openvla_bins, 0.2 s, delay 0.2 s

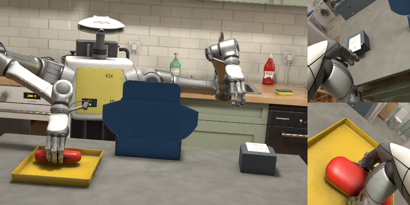R -322 186 1642, -6 98 19, 0 19 -98, 56, tips 13 14 134, 25 86 135, 6 87 135, -11 87 131. L 320 -12 1991, -7 98 20, -20 -21 96, 104, tips 9 10 133, 25 -112 135, 6 -113 135, -11 -113 131. Base. Camera 559, 6 -98 -20

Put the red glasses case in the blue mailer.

123 98 133 130 139 137 99 128 128 128 128 128 128 128 128 128 128 128 128 128 128 128 128 128 128 255 128 128 128 128 128 128 128 128 128 128 128 128 128 128 128
